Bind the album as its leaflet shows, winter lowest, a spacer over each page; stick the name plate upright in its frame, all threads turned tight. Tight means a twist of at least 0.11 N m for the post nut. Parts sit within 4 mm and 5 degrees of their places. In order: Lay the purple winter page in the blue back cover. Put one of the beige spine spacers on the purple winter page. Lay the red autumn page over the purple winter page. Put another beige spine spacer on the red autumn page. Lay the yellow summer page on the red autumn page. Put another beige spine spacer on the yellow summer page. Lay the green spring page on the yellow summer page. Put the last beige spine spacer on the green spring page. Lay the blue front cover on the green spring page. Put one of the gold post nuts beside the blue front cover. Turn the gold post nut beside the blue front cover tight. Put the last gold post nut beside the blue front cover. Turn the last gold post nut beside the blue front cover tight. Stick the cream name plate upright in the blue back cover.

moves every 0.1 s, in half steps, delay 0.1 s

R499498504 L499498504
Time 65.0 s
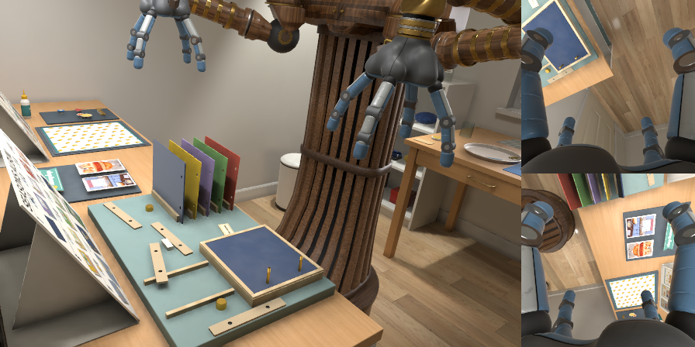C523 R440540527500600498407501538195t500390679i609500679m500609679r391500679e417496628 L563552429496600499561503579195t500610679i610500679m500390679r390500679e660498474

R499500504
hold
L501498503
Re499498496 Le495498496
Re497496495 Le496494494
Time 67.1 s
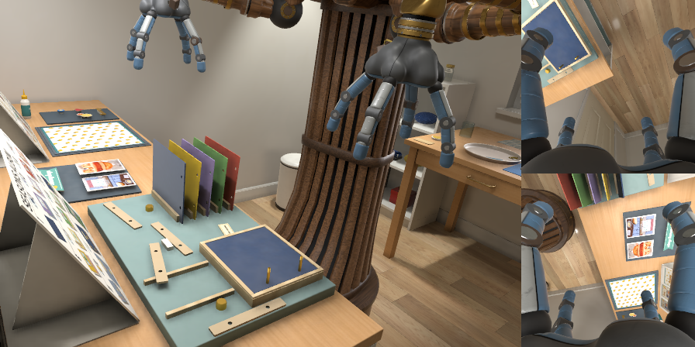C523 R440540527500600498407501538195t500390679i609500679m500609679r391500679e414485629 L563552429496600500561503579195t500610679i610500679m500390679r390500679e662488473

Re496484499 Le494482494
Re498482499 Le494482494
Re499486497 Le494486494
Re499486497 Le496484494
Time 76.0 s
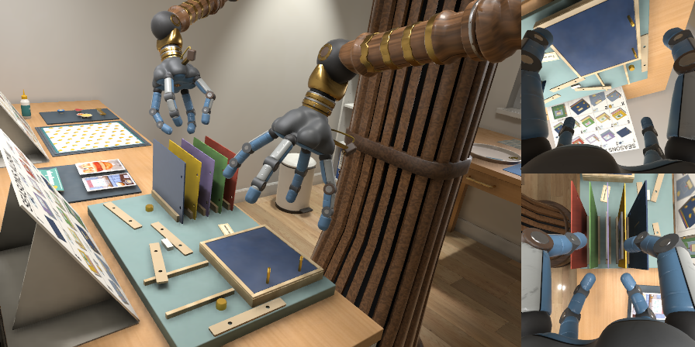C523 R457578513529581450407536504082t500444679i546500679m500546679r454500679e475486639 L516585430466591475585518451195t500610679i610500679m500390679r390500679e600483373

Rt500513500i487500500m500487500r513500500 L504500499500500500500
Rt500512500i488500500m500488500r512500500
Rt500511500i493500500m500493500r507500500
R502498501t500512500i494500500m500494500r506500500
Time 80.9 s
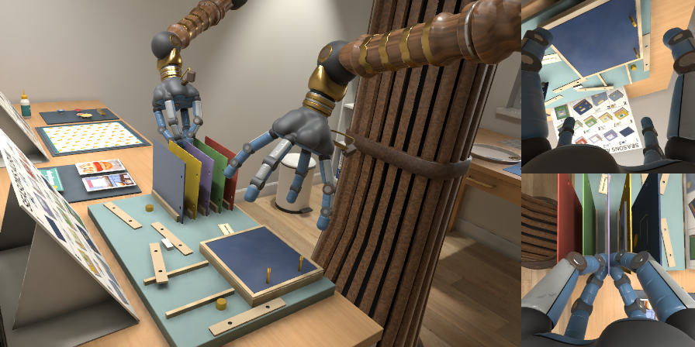C523 R457591510528582450407535504001t500490678i511501678m501511678r490500678e476493635 L516586431466591475584518449195t500610679i610500679m500390679r390500679e599483373

R508444502
R507426504e488462517
R507410504e486454519 L502496501
R507398504e485450520 L499488502497506503500
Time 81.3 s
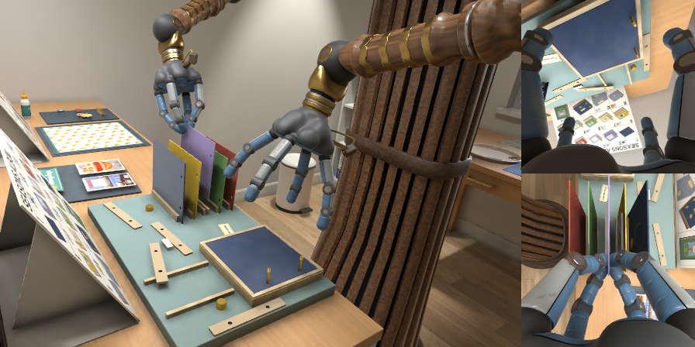C523 R458577511528582450406535505001t500490678i511501678m501511678r490500678e475486639 L516586431466591475584518449195t500610679i610500679m500390679r390500679e599483373

R510396503e488452519 L498478506492512504500
R511396499501500496500e484452512 L495462509487520506500
R511406493503502490500e473454498 L488448511482528509500
R510446470509506480500t499524484m498467475r530499477 L485436514479536512500
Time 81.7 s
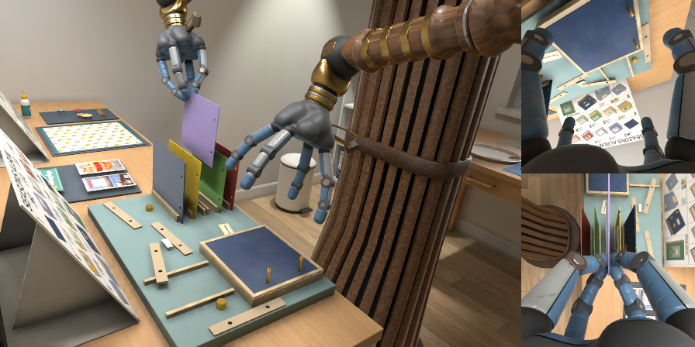C523 R459555512528582450407535505001t500490678i511501678m501511678r490500678e472475644 L514581433461588474578517440195t500610679i610500679m500390679r390500679e597480372

R509488446514510469500 L482426515475542513500
R508510435517514461500 L481422515472544514500
R508516435519514462500 L479424519474544515500e455430490
R510516436518514464500 L474436534477538514500
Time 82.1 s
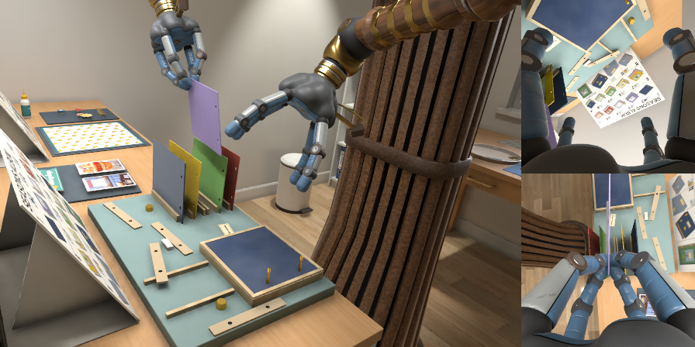C523 R461549503542579455417553516001t500490679i511501678m500511678r490500678e461473632 L510565436444579473555510417195t500610679i610500679m500390679r390500679e589468369

R512516437518514464500 L469454551482530511500
R511516440518514464500 L461480569489520507500
R509516440517514466500e473526414 L455502582494510504500e418540547
R508516444517514468500e478524419 L455514582e419552556
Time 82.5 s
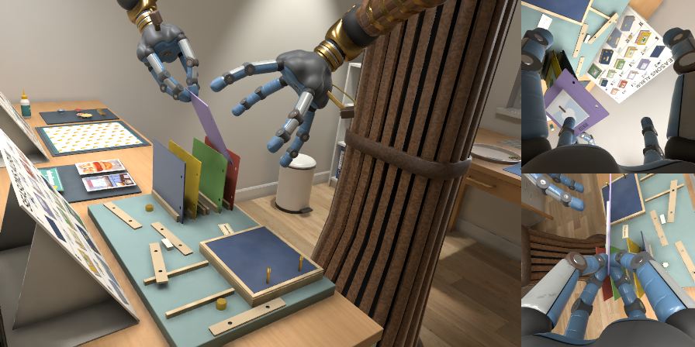C523 R463553489559571461437571533001t500491679i511501678m500511678r490500678e453479613 L502555446433571477533501406195t500610679i610500679m500390679r390500679e576463372

R508516450514512471500e487526429 L459516575497502501500e432550554
R508510463511510478500 L470512560e451536543
R508504475506508487500t499524483i468498476 L483508541
R508500488502504494500 L494502519
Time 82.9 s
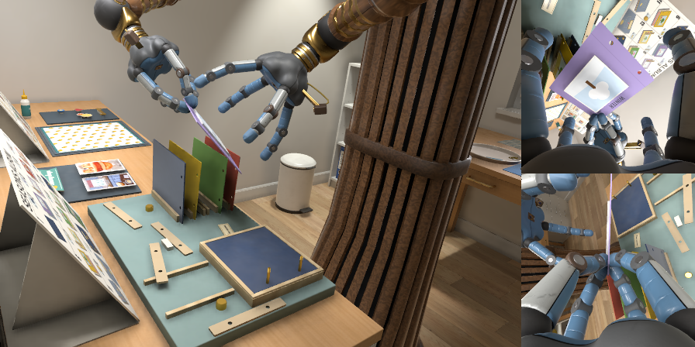C523 R464556478571560463458578546001t500491679i511501678m500511678r490500678e450484599 L492558463432570477531499405195t500610679i610500679m500390679r390500679e560473383

hold
Rt499524483i468498477r530498478
Rt499524483 L503500499
Rt499524483m498467475
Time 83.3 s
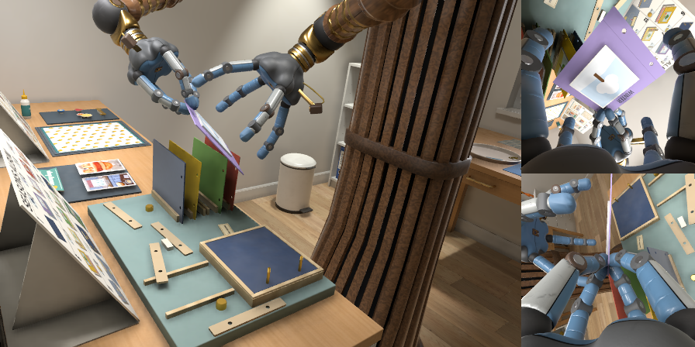C523 R465556476572559462461579548001t500490678i511501678m500511678r490500678e450485597 L491559465432569477531500405195t500610679i610500679m500390679r390500679e559475385

Rt499524483
Rt499524483 L496504499502502501500t500497500i497500500m500503500r502500500
Rt499524483 L485516493t500496501i494500502m500506502r506500502
Rt498524483i468497477 L478524491503502503500t500498500i498500500m500502500r502500500
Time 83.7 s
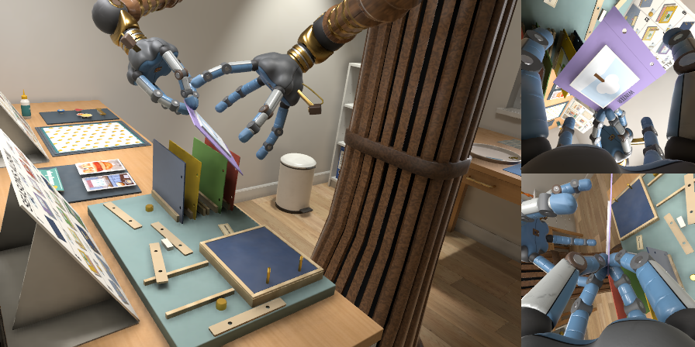C523 R464556476572559462461579548001t500490679i511501678m500511678r490500678e450485597 L490559465431570478530500405195t500609679i609500679m500391679r391500679e559475385

Rt498524483 L475526492503502503500i498500500m500502500r502500500
Rt498524483 L478522491504502501500t500496501i494500501m500506501r506500501
Rt498524483 L482516492t500501500i501500500m500499500r499500500
Rt498524483 L487514496t500497501i496500501m500504501r504500501
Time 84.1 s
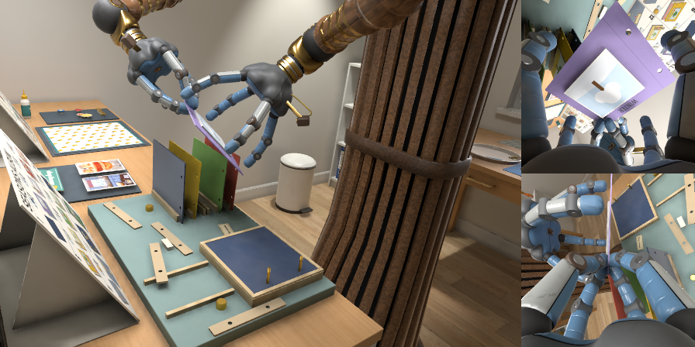C523 R464556476571559462461579548001t500490679i511501678m500511678r490500678e450485597 L484565463430569480529502404190t500606679i604500680m500396680r395500680e560476385

Rt498524483 L489514496t500500499i502500499m500498499r498500499
Rt498524483 L492508498t500498500i497500500m500503500r503500500
Rt498525483r529498479 L499502497t500496500i493500501m500507501r507500501
Rt498525483i469497477 Lt500501499i502500499m500498499r498500499
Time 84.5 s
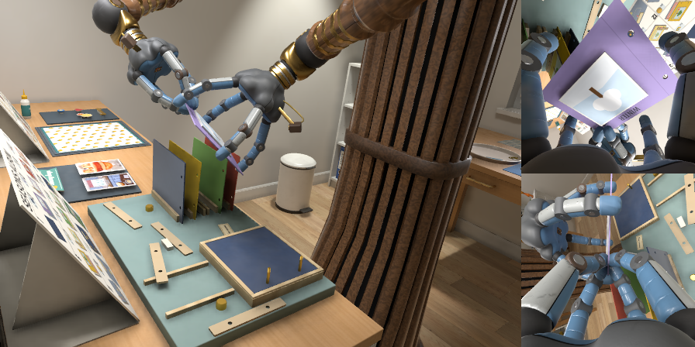C523 R464556477571559462461579548001t500490679i511501678m500511678r490500678e450485597 L481568462430569481529503404187t500604679i603500680m500397680r397500680e559477386

Rt498525483 Lt500499499i501500499m500499499r499500499
Rt498525483 Lt500497499i499500498m500501498r501500498
Rt498525483 Lt500495500i497500499m500503499r503500499
Rt498525483 Lt500495501i496500500m500504500r504500500
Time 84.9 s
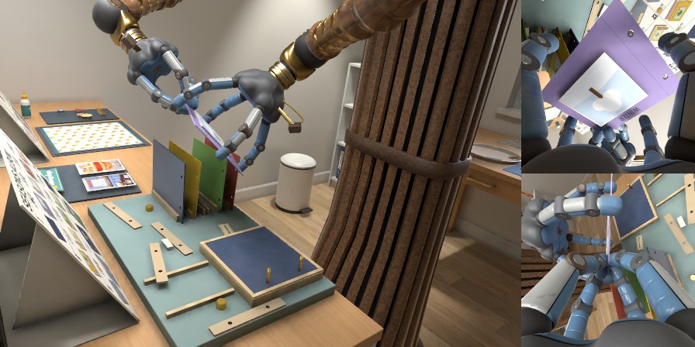C523 R465556476571559462461579548001t500490679i511501678m500511678r490500678e450485597 L481568462430569481529503404183t500602679i601500679m500399679r399500679e559477386

Rt498525483 Lt500496500i495500500m500505500r505500500
Rt498525483 Li495500500m500505500r505500500
Rt498525483 Lt500503500i495500500m500501500r505500500
Rt498525482 Li495500500m500499500r505500500
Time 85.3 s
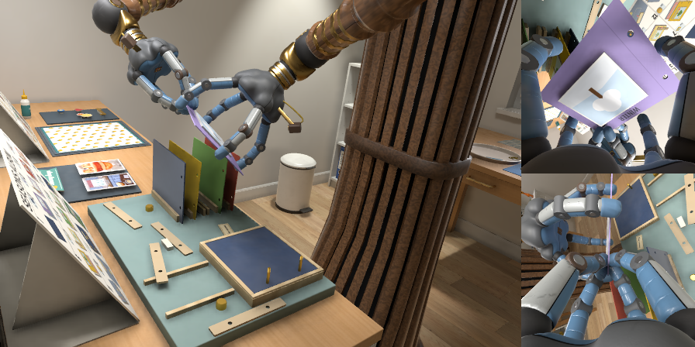C523 R464556477572559462461579548001t500490679i511501678m500511678r490500678e450485597 L481568462430569481529503404174t500597679i596500679m500403679r404500679e559477386

Rt498525482 Li495500500r505500500
Rt498525482 Li495500500r505500500
Rt498525482 Li495500500r505500500
Rt498525482 Li495500500r505500500
Rt498525482 Li495500500r505500500
Rt498525482 Li495500500r505500500
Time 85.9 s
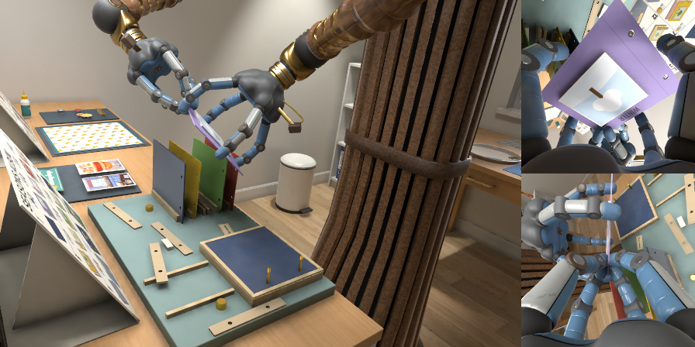C523 R464556476571559462461579548001t500490679i511501678m500511678r490500678e450485597 L481568462430569481529503404179t500601679i585500679m500402679r415500679e559477386

Rt498525482 Li495500500r505500500
Rt498525482 Lt500495500i498500500m500503501r502500500
Rt498525482 Lt500491501i493500501m500508502r507500501
Rt498525482 Lt500490501i491500501m500510502r509500501
Rt498525482 Lt500493501
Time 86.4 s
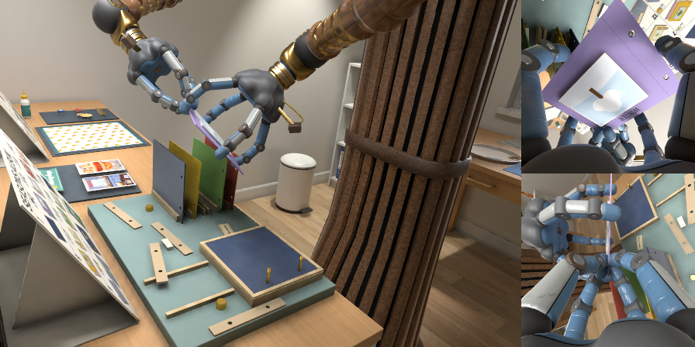C523 R465556477572559462461579548001t500490679i511501678m500511678r490500678e450485597 L481568462430569481529503404173t500597679i583500679m500404679r417500679e559477386

Rt498525482
Rt497525482
Rt497525482r528498480
Rt497525482i470497478
Rt498519487i476497484m498474482r522499485
Rt499507496i491499495m499491495r508500496
Rt500499500i501500500m500501500r499500500
Rt500499500i501500500m500501500r499500500
Rt500499499i501500499m500501499r499500499
R504500499t500499499i502499499m500502499r498500499
Rt500494499i505499499m499505499r495500499
Rt500489500i511499500m499508501r489501500
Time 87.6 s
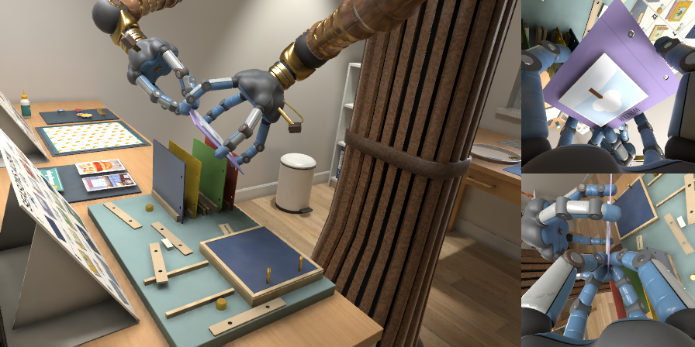C523 R465556477572559462461579548007t500487679i514501678m501514678r487499678e450485597 L481568462430569481529503404173t500597679i583500679m500404679r417500679e559477386

Rt500489500i510499501
Rt500495500i505500501r494500501
Rr499500501
Rm500501500
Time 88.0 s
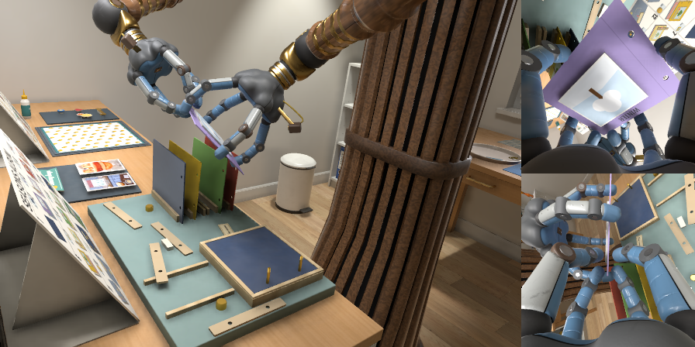C523 R465556476572559462461579548025t500476678i523500678m500521679r477500678e450485597 L481568462430569481529503404173t500597679i583500679m500404679r417500679e559477386

R502496501
R492490504
R484482510 L504500499
R477476514 L511510493504498495500e501492496
R476476517 L520522483506494487500
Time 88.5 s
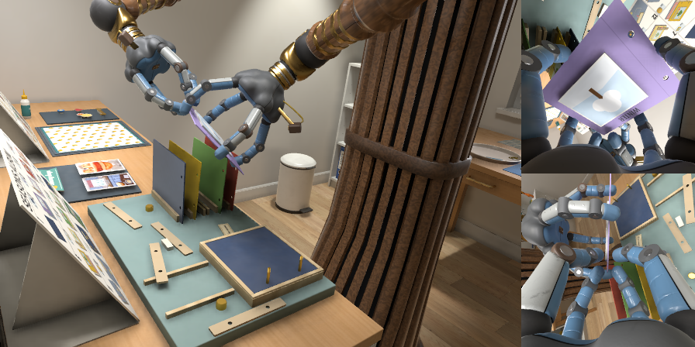C523 R462554478571559462461579548025t500477678i523500678m500522679r478500679e449484598 L481568462430569481529503404173t500597679i583500679m500404679r417500679e560477386

R489490522498496506500 L533536471509492478500
R506504527494494513500 L542548461514488471500
R519516540489492522500 L548556455517486466500
R524524556486488529500e522496564 L551560451518486464500e522478478
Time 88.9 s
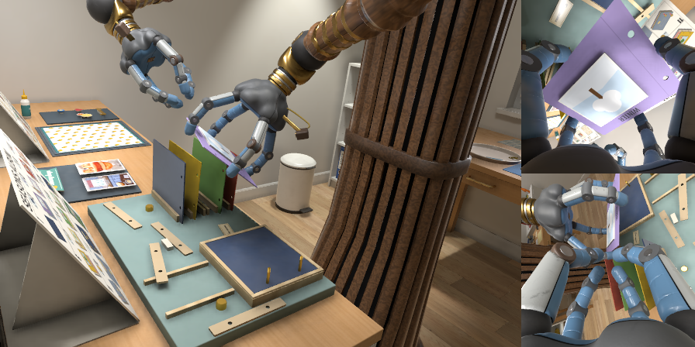C523 R459552482570561462456578545025t500477678i523500678m500522679r478500679e450482602 L487577457443580482536505407173t500597679i583500679m500404679r417500679e563475383

R527530572482486536500e533492582 L553562452516486463500
R531534581481484540500 L551564453517486461500
R531536586480484542500 L549562453519486462500
R532536584478484541500 L549562451519486462500
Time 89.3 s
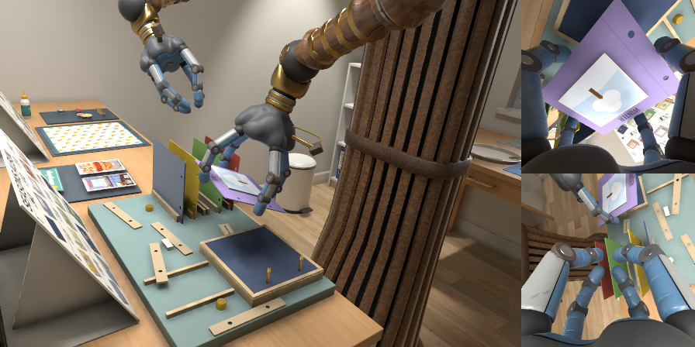C523 R463559495558571460436570532025t500477678i523500678m500522679r478500679e458481621 L498590447465593487546505411173t500597679i583500679m500404679r417500679e568472378

R533534580478484541500e573496593 L546558454515486465500
R531532575481484538500 L540550460514488471500e508512501
R524532564486486531500 L528544473511492480500e522534503
R519532546490490524500 L515536486506496489500e516538509
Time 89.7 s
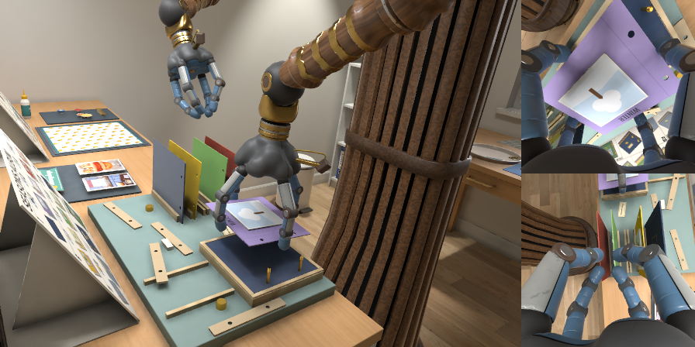C523 R470568515536580453412546511025t500477678i523500678m500522679r478500679e475480643 L509604437494600498557502418173t500597679i583500679m500404679r417500679e570471377

R514532528493494515500 L506520494e504522508
R506532513
R503520503 L502500501
R502506501502500501500
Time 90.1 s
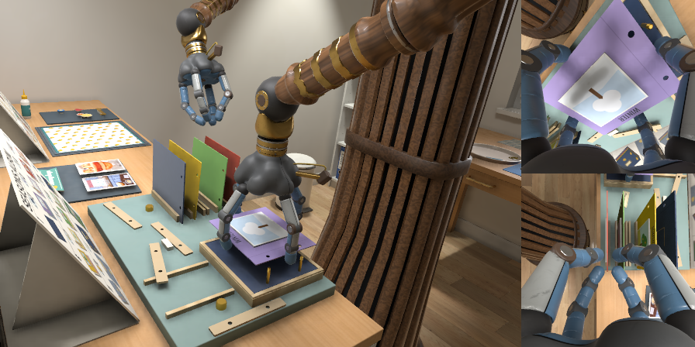C523 R472575522529581450407536504025t500477678i523500678m500522679r478500679e484482650 L511610435499600500559501419173t500597679i583500679m500404679r417500679e573477378

hold
R504496499
L504498499500500500500
Lt500493501i492499500r507499500
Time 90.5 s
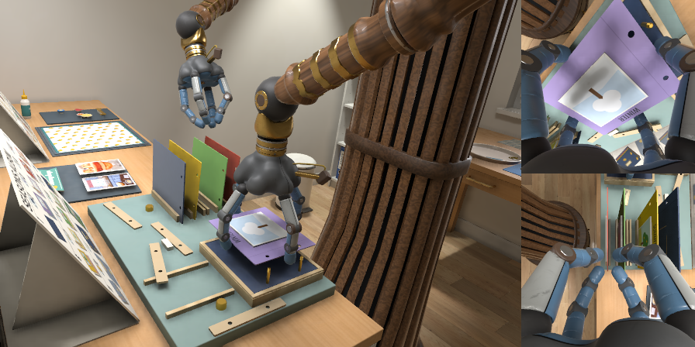C523 R472576522529582450407536504025t500477678i523500678m500522679r478500679e484482649 L511610435499600500558501419173t500597679i583500679m500404679r417500679e573477378

L502498492
L504500480
L507500473
L507500471
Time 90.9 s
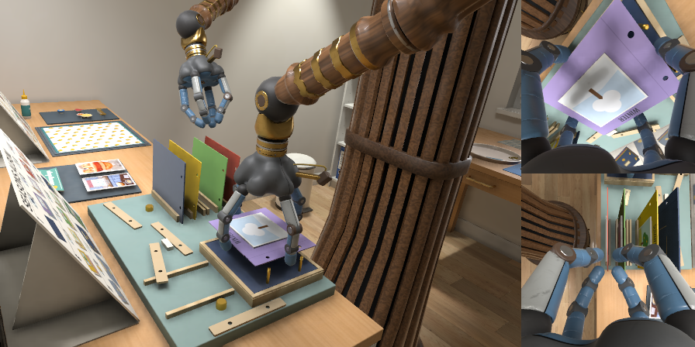C523 R472576522529582450407536504025t500477678i523500678m500522679r478500679e484482649 L511610434499600500559501419173t500596679i582499679m500404679r417499679e574476377

L507502479
L505506491501500498500
L503508499
L500508500
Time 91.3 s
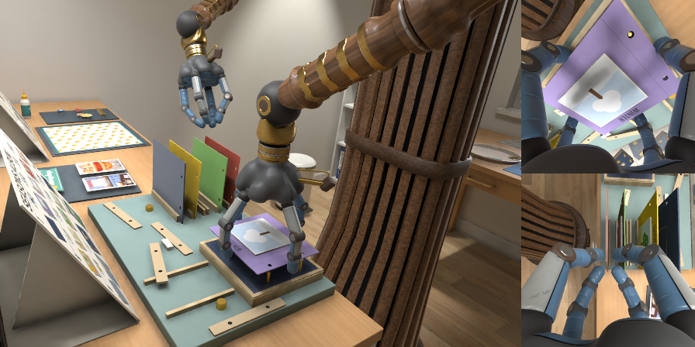C523 R472576522529582450407535504025t500477678i523500678m500522679r478500679e484482649 L512611429500600501558500419173t500596679i582499679m500404679r417499679e576475376

L502508501
L503510499
L503510499
L504510499
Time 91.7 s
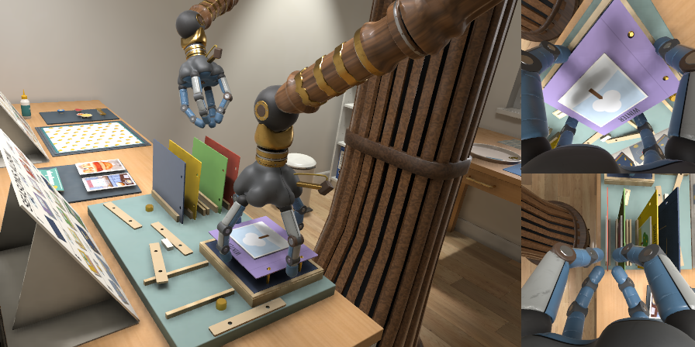C523 R472576522529582450407536504025t500477678i523500678m500522679r478500679e484482649 L512613429500600501558500419173t500596679i582499679m500404679r417499679e575477377

L504508501
hold
hold
hold
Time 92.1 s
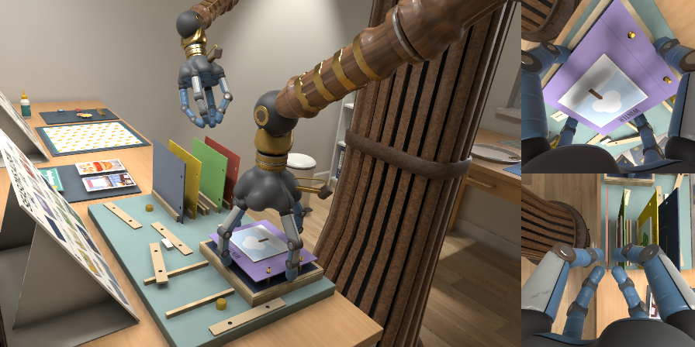C523 R472576522529582450407536504025t500477678i523500678m500522679r478500679e484482649 L512615429500600500558500419173t500596679i582499679m500403679r418499679e575478378

L503504499t500491501i489501500m500514502r512500500
L503508499t500493501i491501500m500511502r509500500e511518506
Lt500498500i497500500m500504500r503500500
L503500499499500502500t500501500i501500500m500499500r499500500
Lt500501500i502500500m500498500r498500500
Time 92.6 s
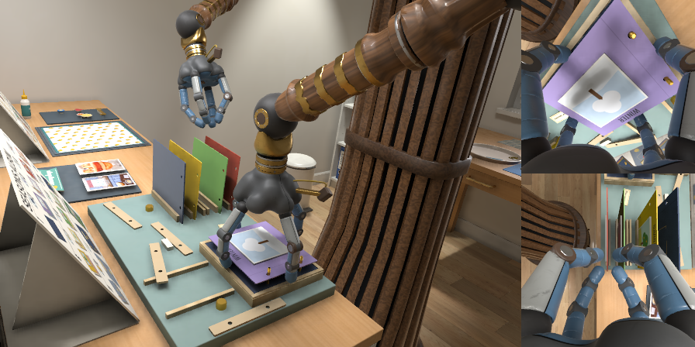C523 R472576522529582450407536504025t500477678i523500678m500522679r478500679e484482649 L512616429500600500558500419173t500596679i582499679m500404679r418499679e577480378

Lt500502500i502500500m500498500r498500500
L502496501t500502500i502500500m500498500r497500500
Lt500505500i507500500m500495500r492500500
L503492499t500507500i517500500m500490500r483501500
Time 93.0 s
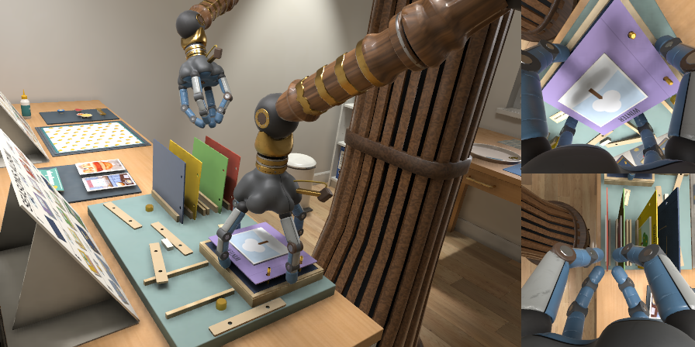C523 R472576522529582450407536504025t500477678i523500678m500522679r478500679e484482649 L512616429500600500558500419177t500598679i584499679m500401679r415499679e577481378

L504484499t500507501i522501500m500491500r479501500
L504468501t500503501i518501500r482501500
L500458500500498500500t500496501i495501500m500505501r505500500
L490462497500488500500t500482499i488500500m500512500r512500500
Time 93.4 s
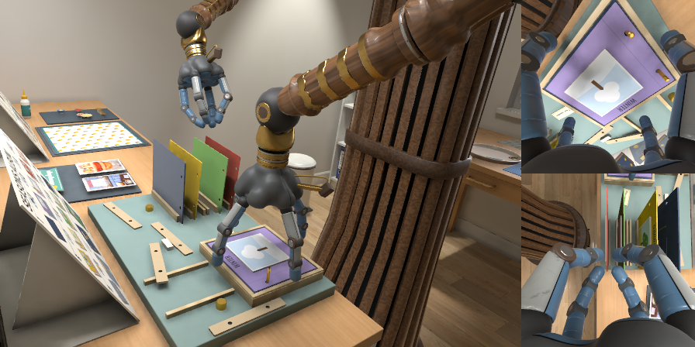C523 R472576522529582450407536504025t500477678i523500678m500522679r478500679e484482649 L512612429500600500558501419195t500607679i607500679m500390678r393500679e578478377

L482472498500476500500t500485499m500512500r511500499
L470482495498462499500t500491499i492500499m500511499r508500499
L462490494497454501500i489500500m500511500r511500500e489520513
L456494494497446501500t500499500i489500500m500512500r512500500e486524517
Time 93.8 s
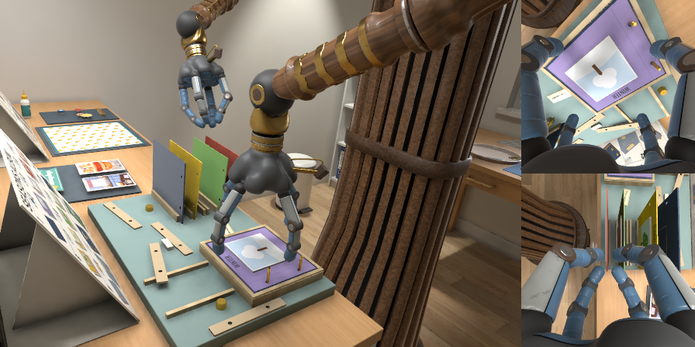C523 R472576522529582450407536504025t500477678i523500678m500522679r478500679e484482649 L509606429500600500569500427168t500591679i595500679m500403679r405500679e578478377

L450492492497440503500t500496500i488500500m500513500r513500500e485528520
L447492496497438503500t500493500i488500500m500512500r512500500e484532524
L447492494497440503500t500492500i488500500m500512500r512500500e479530525
L447492494497440503500t500492500i488500500m500512500r512500500e477528526
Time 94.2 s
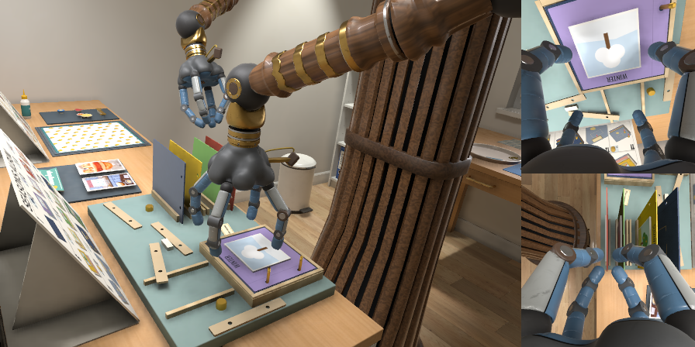C523 R472576522529582450407535504025t500477678i523500678m500522679r478500679e484482649 L496604427499600497595500469148t500587679i579500679m500419679r421500679e575484381

L447490494497438503500t500492500i488500500m500512500r512500500e474526529
L447492494497438503500t500491500i488500500m500512500r512500500e471524531
L448492492497440503500t500491500i488500500m500512500r512500500e469522532
L448492492497440503500t500490500i488500500m500512500r512500500e466518533
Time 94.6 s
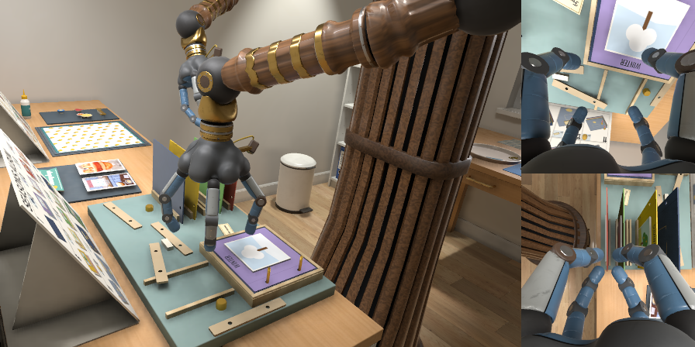C523 R472576522529582450407535504025t500477678i523500678m500522679r478500679e484482649 L484603426500600495599501516124t500576679i565500679m500433679r435500679e570489387

L447492494497440503500t500489500i488500500m500512500r512500500e462516534
L447492494495438503500t500488500i488500500m500512500r512500500e459514537
L449490494495440503500t500488500i488500500m500512500r512500500e459512537
L453490495497444503500t500488500i488500500m500512500r512500500e461508536
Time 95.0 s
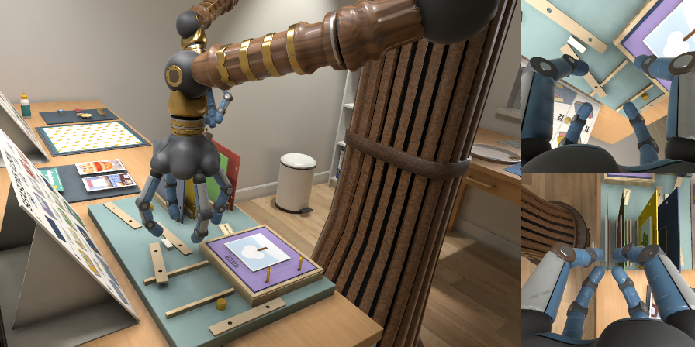C523 R472576522529582450407536504025t500477678i523500678m500522679r478500679e484482649 L472601424502600493580502559096t500563679i551500679m500447679r449500679e562493394

L458492495497450503500t500488500i487500500m500512500r512500500e464504535
L464496495497458503500t500487500i487500500m500512500r512500500e467502531
L474504496497468503500t500487500i493500500m500512500r511500500e472504527
L486516498499482504500t500487500i494500500m500505500r506500500e482508524
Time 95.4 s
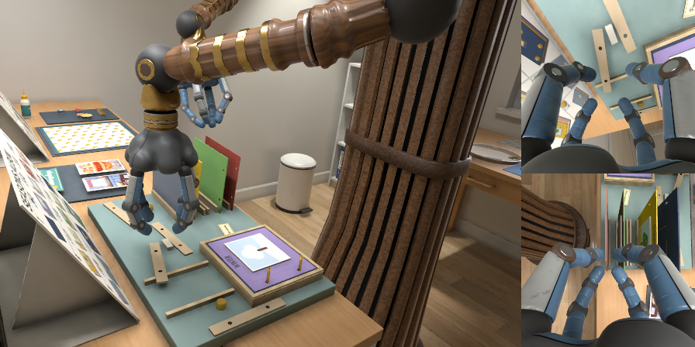C523 R472576522529582450407535504025t500477678i523500678m500522679r478500679e484482649 L462600423504600493551504586067t500547679i537500679m500461679r463500679e554494401

L496526499499492502500t500487500i496500500m500506500r504500500
L500520500t500498499i494500498m500504498r504500498
Lt500496497i490500496m500511496r509500496
Lt500499500i499500500m500501500r501500500
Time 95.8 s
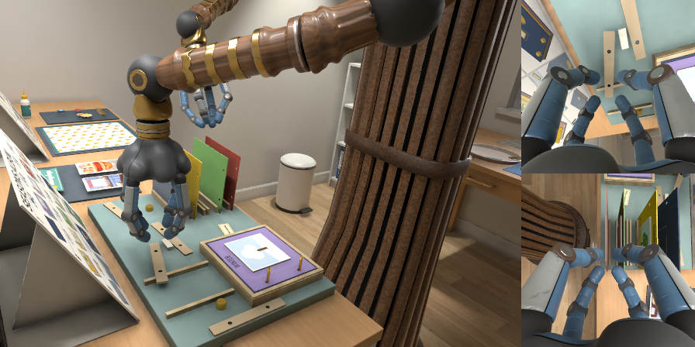C523 R472576522529582450407536504025t500477678i523500678m500522679r478500679e484482649 L460605423504600493543505590045t500533679i531500679m500468679r469500679e552496405

Lt500495499i497500499m500502499r502500499
Lt500494499i495500498m500504498r505500498
L504500499t500500501i503500501m500498501r497500501
L506518500t500502501i502500501m500498501r498500501
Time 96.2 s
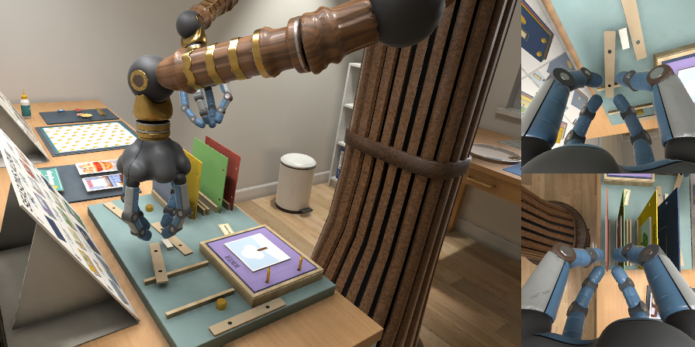C523 R472576522529582450407536504025t500477678i523500678m500522679r478500679e484482649 L459605423504600492543505590036t500530677i525500677m500474677r475500677e552496405

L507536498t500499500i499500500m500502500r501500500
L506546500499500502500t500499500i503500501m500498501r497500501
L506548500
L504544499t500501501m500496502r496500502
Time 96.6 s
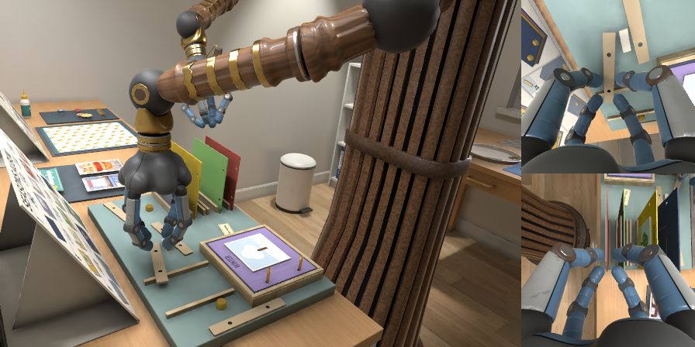C523 R472576522529582450407536504025t500477678i523500678m500522679r478500679e484482649 L460612422504600492543505590035t500529678i525500677m500474677r474500677e552499408

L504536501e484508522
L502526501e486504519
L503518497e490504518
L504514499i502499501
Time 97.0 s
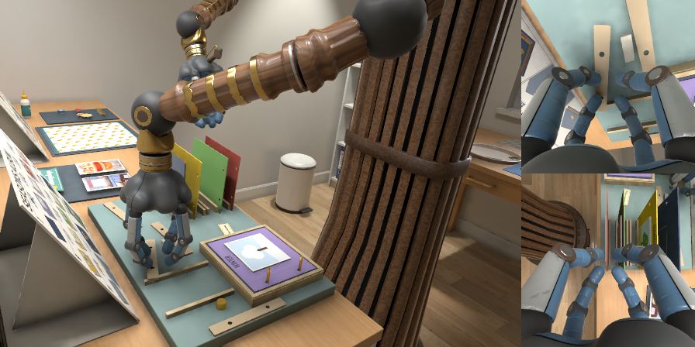C523 R472576522529582450407535504025t500477678i523500678m500522679r478500679e484482649 L460620422503600492543506590039t500530679i528501678m499471678r470500679e550501413

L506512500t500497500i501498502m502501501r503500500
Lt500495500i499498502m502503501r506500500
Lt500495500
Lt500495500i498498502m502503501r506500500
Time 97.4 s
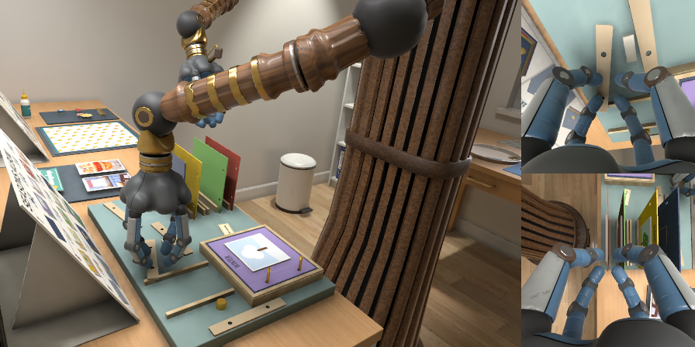C523 R472576522529582450407535504025t500477678i523500678m500522679r478500679e484482649 L460620422502600492543507590035t500527679i527502677m498473678r472500679e550501413

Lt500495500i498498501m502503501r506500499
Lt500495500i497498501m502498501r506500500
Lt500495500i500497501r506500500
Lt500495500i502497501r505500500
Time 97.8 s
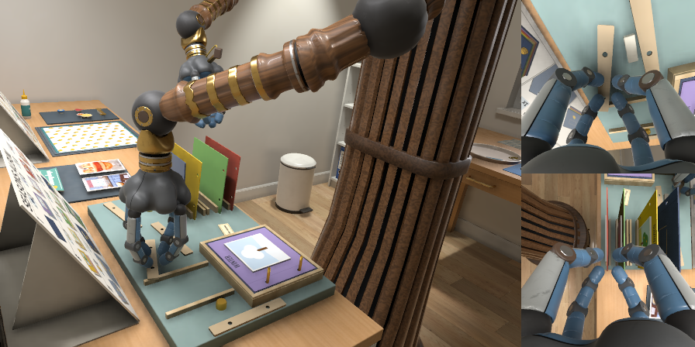C523 R472576522529582450407536504025t500477678i523500678m500522679r478500679e484482649 L459620422502600492543507590026t500521679i525503678m498475678r479500679e550501413

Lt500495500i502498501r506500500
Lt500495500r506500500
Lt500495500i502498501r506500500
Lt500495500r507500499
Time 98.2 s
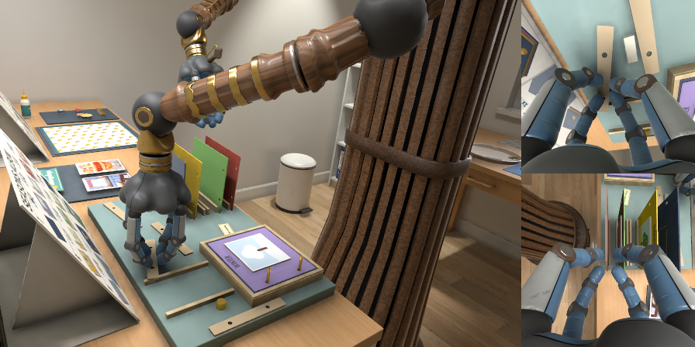C523 R472576522529582450407535504025t500477678i523500678m500522679r478500679e484482649 L459620422502600492543506590021t500515679i525502678m498474678r486500680e550501413

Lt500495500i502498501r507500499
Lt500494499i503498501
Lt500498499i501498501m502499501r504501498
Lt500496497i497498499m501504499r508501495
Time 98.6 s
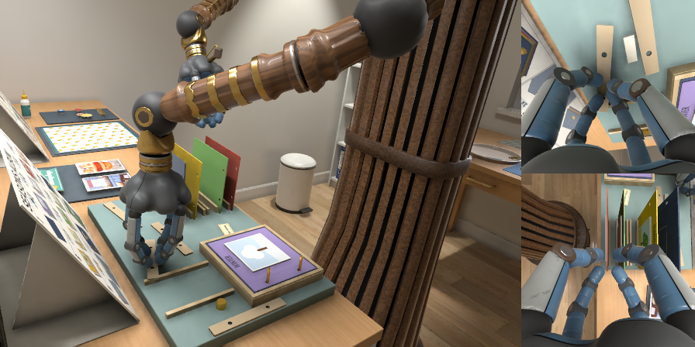C523 R472576522529582450407535504025t500477678i523500678m500522679r478500679e484482649 L460620422502600492543507590017t500511680i526502677m499474678r490499681e550501413

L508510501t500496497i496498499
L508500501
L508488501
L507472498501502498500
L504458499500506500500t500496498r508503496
